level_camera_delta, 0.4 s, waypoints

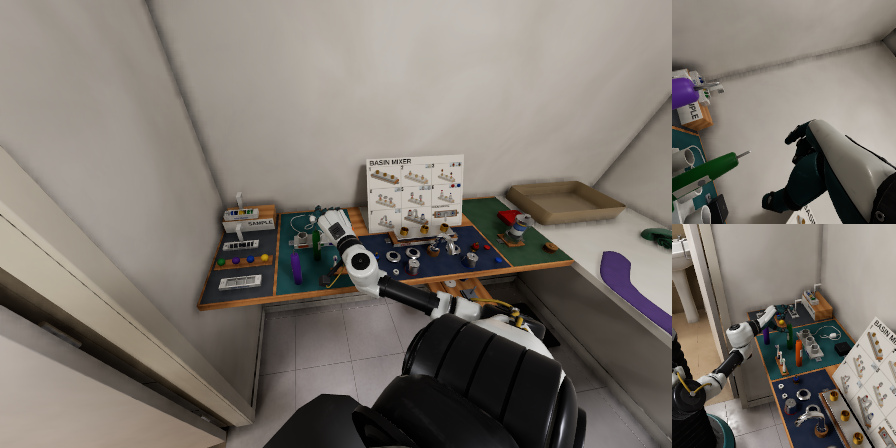R -20 442 547, -7 43 90, -61 -73 31, 55, tips 15 -1 124, 15 94 125, 6 44 74, -10 40 66, -21 39 60. Base. Head -44 39. Camera 636, 1 64 77, 100 -1 0

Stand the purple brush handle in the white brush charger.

R488502482481513518480t500510500i500488500m500500500r500500500l500500500 B500500500 E501500
